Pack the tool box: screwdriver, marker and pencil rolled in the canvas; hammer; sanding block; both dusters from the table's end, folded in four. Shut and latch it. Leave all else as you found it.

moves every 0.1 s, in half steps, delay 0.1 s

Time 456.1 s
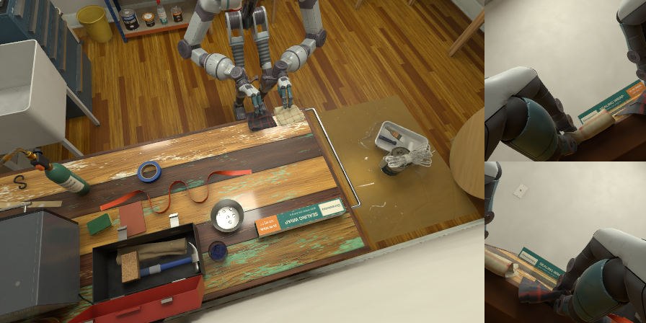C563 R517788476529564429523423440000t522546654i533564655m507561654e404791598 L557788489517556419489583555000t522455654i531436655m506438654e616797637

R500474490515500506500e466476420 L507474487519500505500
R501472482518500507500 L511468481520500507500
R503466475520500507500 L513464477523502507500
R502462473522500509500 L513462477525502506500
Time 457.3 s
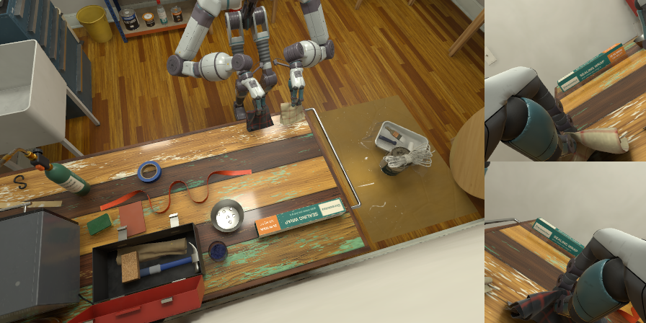C563 R518767462516592463533460415000t522547654i533564655m507561654e404776543 L564767476505590457481543588000t522455654i531437655m506438654e623789595

R503466468518500507500 L517466472519502505500
R503466468518500507500 L515466473520502507500
R504466469518498507500 L515466473522500506500
R504466469519498505500 L517466472522500506500
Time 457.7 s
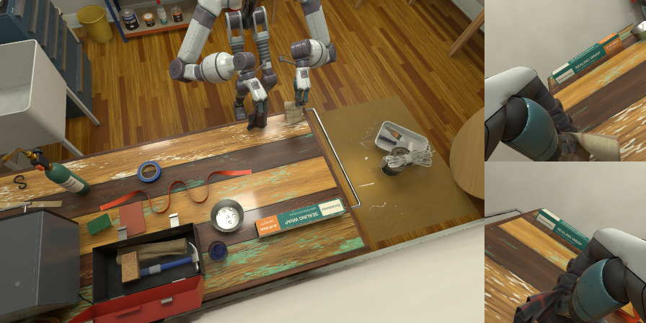C563 R519760456511597476535474410000t522547654i533564655m507561654e411771529 L568760471501596471480528594000t522455654i531437655m506438654e622784580

R503466468518500507500 L517466469519500505500
R503466468518500507500 L515466471519500505500
R504470472518500507500 L513470475519502505500e499464443
R502480483 L509482486
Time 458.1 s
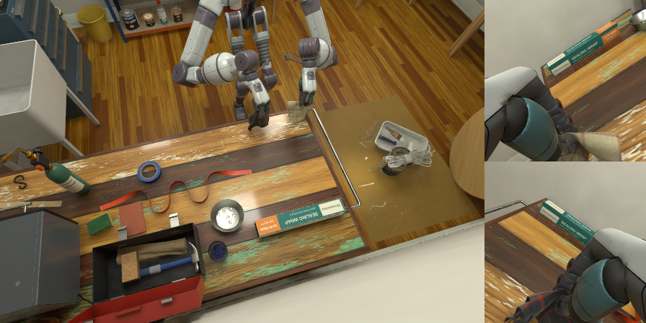C563 R520753450507599490537488408000t522547654i533564655m507561654e419765517 L571753466497599487480513597000t522455654i531437655m506439653e621777566

hold
hold
L498498501
hold
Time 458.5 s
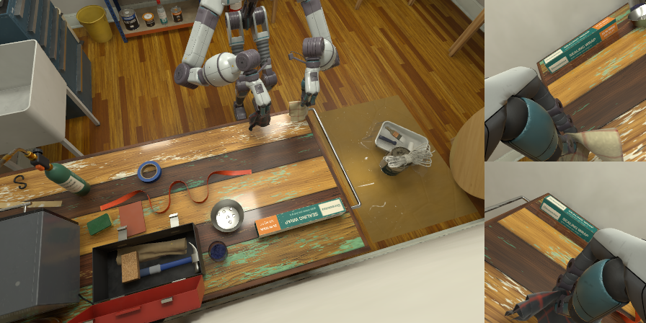C563 R520752449506600493537491407000t522547654i533564655m507561654e420764516 L572752465496599489480510598000t522455654i531437655m506439653e621776565

hold
hold
hold
hold
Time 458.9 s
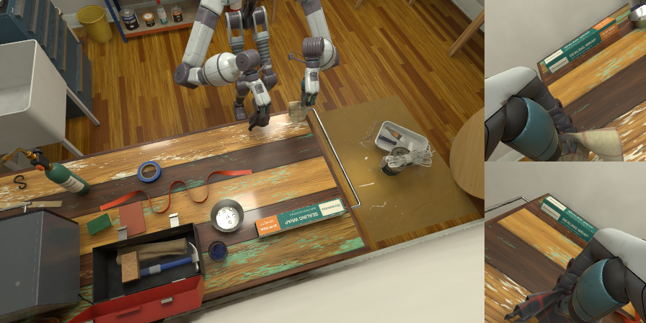C563 R520752449506600493537491407000t522547654i533564655m507561654e420764516 L572752465496599489480510598000t522455654i531437655m506439653e621776565

hold
hold
hold
hold
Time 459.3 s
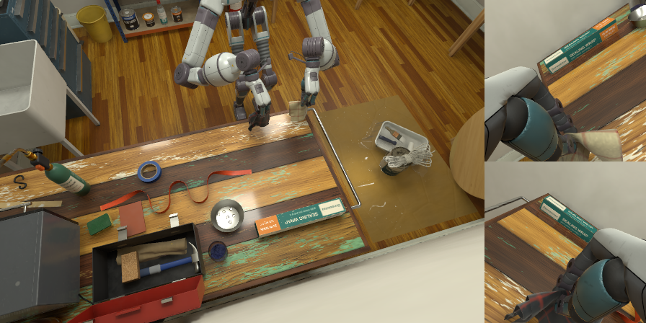C563 R520752449506600492537491407000t522547654i533564655m507561654e420764516 L571752465496599489480510598000t522455654i531437655m506439653e621776565

hold
hold
hold
hold
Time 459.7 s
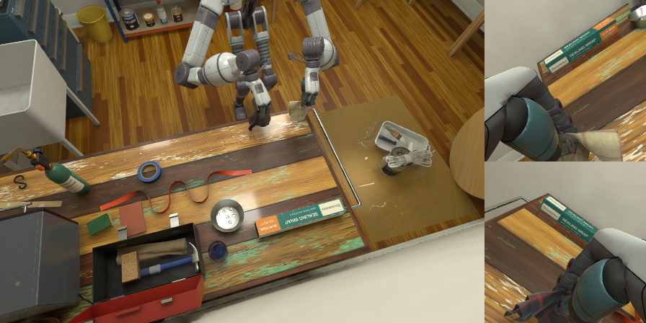C563 R520752449506600492537491407000t522547654i533564655m507561654e420764516 L571752465496599489480510598000t522455654i531437655m506439653e621776565

hold
hold
hold
hold
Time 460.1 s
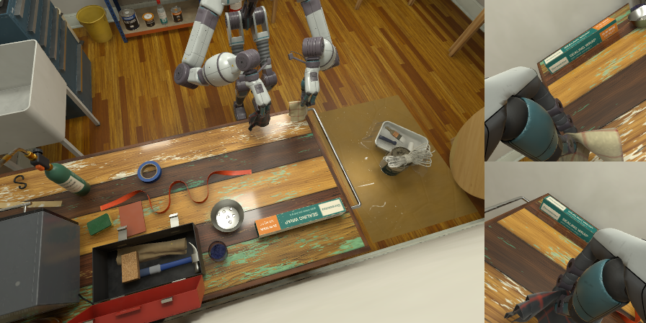C563 R520752449506600492537491407000t522547654i533564655m507561654e420764516 L571752465496599489480510598000t522455654i531437655m506439653e621776565

hold
hold
hold
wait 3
R511484489500498500500 L520484490501496502500
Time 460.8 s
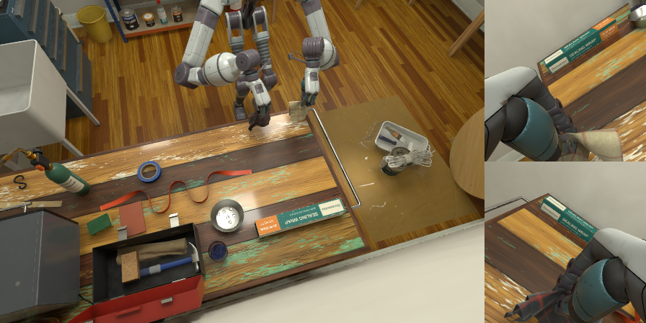C563 R520752449506600492537491407000t522547654i533564655m507561654e420764516 L571752465496599489480510598000t522455654i531437655m506439653e621776565

R525468476503496500500 L541466481
R530460470503494500500 L549460478503496500500
R529462473501494502500 L549464478503494500500
R528462474501494502500 L546462478501494502500
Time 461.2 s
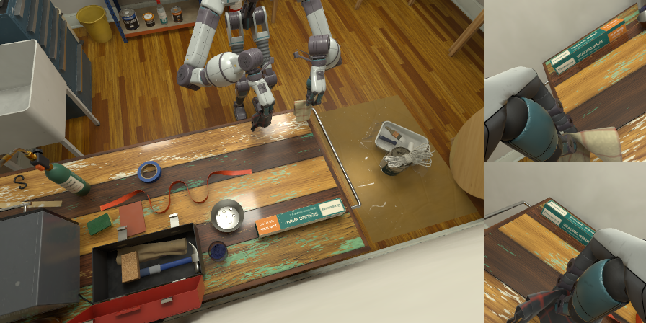C563 R524745444506600494540492409000t522547654i533564655m507561654e427760509 L580745461496599491477508597000t522455654i531437655m506439653e624770561

R528462474502494499500 L547460479500494500500
R527462472502496499500 L547460479502494499500
R527462472500496500500 L549462478503494500500
R528462471501494502500 L547462476501494502500
